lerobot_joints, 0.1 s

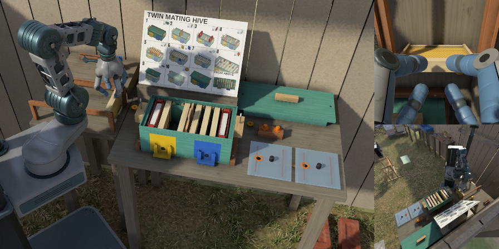R joints -27 9 -18 138 0 59 22, 418 140 150, 0 0 -100, 100 -8 0, 41, tips 0 -30 157, 30 0 158, 0 30 158, -30 0 158. Torso joints 575. Base. Camera -160 -1023 1223, 45 54 -70, 78 -62 2
{"j1.pos": -26.8, "j2.pos": 9.5, "j3.pos": -17.6, "j4.pos": 138.4, "j5.pos": 0.1, "j6.pos": 59.2, "j7.pos": 21.6, "grip.pos": 25, "thumb_x.pos": 0.0, "thumb_y.pos": -29.6, "thumb_z.pos": 157.4, "index_x.pos": 30.4, "index_y.pos": 0.0, "index_z.pos": 157.8, "middle_x.pos": 0.0, "middle_y.pos": 30.2, "middle_z.pos": 157.6, "ring_x.pos": -30.5, "ring_y.pos": 0.0, "ring_z.pos": 157.7, "t1.pos": 575.2, "forward.pos": 0.0, "left.pos": 0.0, "turn_left.pos": 0.0}

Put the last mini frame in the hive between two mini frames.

{"j1.pos": -26.8, "j2.pos": 9.5, "j3.pos": -16.2, "j4.pos": 139.7, "j5.pos": 0.0, "j6.pos": 56.5, "j7.pos": 21.7, "grip.pos": 26, "thumb_x.pos": 0.0, "thumb_y.pos": -30.0, "thumb_z.pos": 157.5, "index_x.pos": 30.0, "index_y.pos": 0.0, "index_z.pos": 157.2, "middle_x.pos": 0.0, "middle_y.pos": 30.9, "middle_z.pos": 156.9, "ring_x.pos": -31.2, "ring_y.pos": 0.0, "ring_z.pos": 157.3, "t1.pos": 575.1, "forward.pos": 0.0, "left.pos": 0.0, "turn_left.pos": 0.0}
